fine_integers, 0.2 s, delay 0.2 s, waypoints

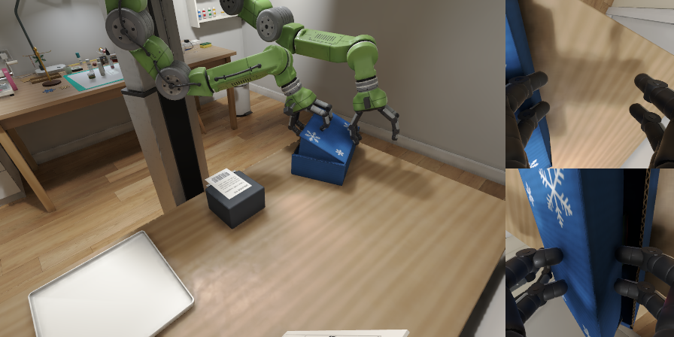R 533 -7 107, 52 7 -85, -85 7 -52, 47, tips 19 -32 131, 18 31 131, -18 32 130, -18 -31 130. L 707 38 97, 34 -12 -93, 94 2 34, 89, tips 19 54 147, 18 -51 146, -18 -54 147, -18 54 147. Base. Camera 729 -802 554, -39 70 -59, 89 45 -6
53300,-703,10679,-18262,19254,-4427,4663,1854,-3152,13068,1842,3111,13132,-1842,3240,13033,-1842,-3111,13039,70653,3766,9738,19813,19790,2208,8917,1877,5378,14663,1842,-5139,14649,-1842,-5356,14687,-1842,5449,14653,0,0,0

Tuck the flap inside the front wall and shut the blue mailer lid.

52685,-734,9590,-17423,18554,-5475,3071,1854,-2841,12969,1842,2611,12928,-1842,2642,12958,-1842,-2519,12841,70532,3763,9625,19712,19877,2242,9696,1874,5330,14659,1842,-5944,14648,-1842,-5475,14688,-1842,5468,14705,-48,3,1
